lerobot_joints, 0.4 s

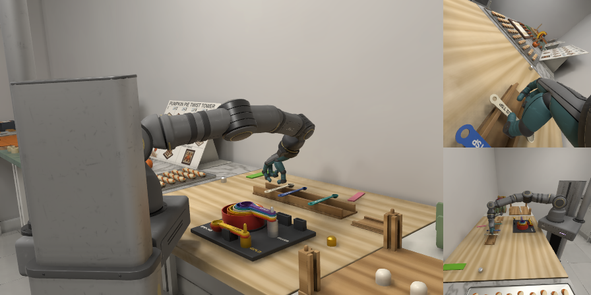R joints 67 81 61 48 -25 68 -84, 513 -296 48, -1 1 -100, 68 74 0, 17, tips 14 18 91, 14 60 92, 6 36 62. Torso joints 595. Base. Camera -895 -378 444, 97 17 -19, 16 -99 -6
{"j1.pos": 67.1, "j2.pos": 81.5, "j3.pos": 61.4, "j4.pos": 47.7, "j5.pos": -25.4, "j6.pos": 68.2, "j7.pos": -84.4, "grip.pos": 21, "thumb_x.pos": 13.6, "thumb_y.pos": 18.3, "thumb_z.pos": 90.8, "index_x.pos": 13.8, "index_y.pos": 59.6, "index_z.pos": 92.1, "middle_x.pos": 5.5, "middle_y.pos": 36.4, "middle_z.pos": 62.4, "t1.pos": 595.4, "forward.pos": 0.0, "left.pos": 0.0, "turn_left.pos": 0.0}

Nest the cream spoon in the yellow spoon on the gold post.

{"j1.pos": 67.0, "j2.pos": 81.9, "j3.pos": 61.2, "j4.pos": 47.5, "j5.pos": -25.6, "j6.pos": 67.7, "j7.pos": -84.8, "grip.pos": 21, "thumb_x.pos": 13.5, "thumb_y.pos": 18.1, "thumb_z.pos": 90.8, "index_x.pos": 13.6, "index_y.pos": 59.6, "index_z.pos": 92.1, "middle_x.pos": 5.5, "middle_y.pos": 36.4, "middle_z.pos": 62.5, "t1.pos": 595.4, "forward.pos": -0.2, "left.pos": 0.1, "turn_left.pos": 0.0}
